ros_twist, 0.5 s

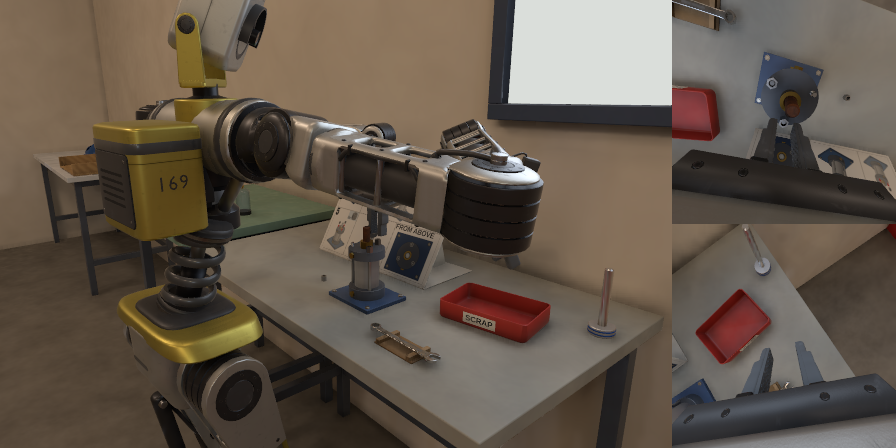R 362 -375 199, 37 -18 -91, -44 -90 0, 32. L 432 -21 161, -1 0 -100, 5 100 0, 20. Base. Camera -364 -765 473, 64 72 -26, 74 -67 -2

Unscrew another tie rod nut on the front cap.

right_twist: {linear: {x: 0.000, y: 0.000, z: 0.000}, angular: {x: 0.00, y: 0.00, z: 0.00}}
right_gripper: {position: 0.032}
left_twist: {linear: {x: 0.000, y: -0.001, z: -0.032}, angular: {x: 0.01, y: 0.01, z: -0.07}}
left_gripper: {position: 0.020}
cmd_vel: {linear: {x: 0.000, y: 0.000}, angular: {z: 0.000}}
